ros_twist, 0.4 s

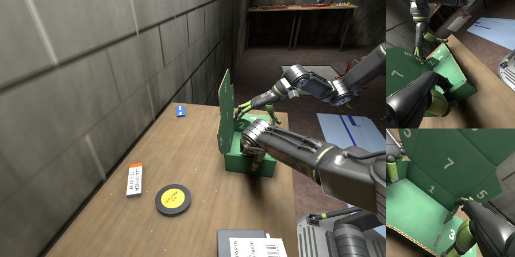R 475 -117 867, 5 2 -100, 100 8 5, 96, tips 15 -34 109, 21 123 113, 4 132 109, -13 120 113, -28 116 94. L 467 105 843, 5 0 -100, -5 100 -1, 12, tips 15 -33 124, 23 -59 124, 7 -60 125, -10 -42 53, -22 -41 53. Base. Camera 472 654 1356, 28 -78 -56, -95 -30 -6

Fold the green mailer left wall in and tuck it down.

right_twist: {linear: {x: -0.028, y: -0.021, z: 0.031}, angular: {x: 0.02, y: -0.07, z: 0.23}}
right_gripper: {position: 0.096}
right_thumb: {thumb_x: 0.000, thumb_y: 0.006, thumb_z: 0.003}
right_index: {index_x: 0.000, index_y: 0.000, index_z: 0.000}
right_middle: {middle_x: 0.000, middle_y: 0.000, middle_z: 0.000}
right_ring: {ring_x: 0.000, ring_y: 0.000, ring_z: 0.000}
right_little: {little_x: 0.000, little_y: 0.000, little_z: 0.000}
left_twist: {linear: {x: 0.001, y: 0.001, z: -0.001}, angular: {x: 0.00, y: 0.00, z: 0.00}}
left_gripper: {position: 0.000}
left_thumb: {thumb_x: 0.000, thumb_y: 0.000, thumb_z: 0.000}
left_index: {index_x: 0.000, index_y: 0.000, index_z: 0.000}
left_middle: {middle_x: 0.000, middle_y: 0.000, middle_z: 0.000}
left_ring: {ring_x: 0.000, ring_y: 0.000, ring_z: 0.000}
left_little: {little_x: 0.000, little_y: 0.000, little_z: 0.000}
cmd_vel: {linear: {x: 0.000, y: 0.000}, angular: {z: 0.000}}
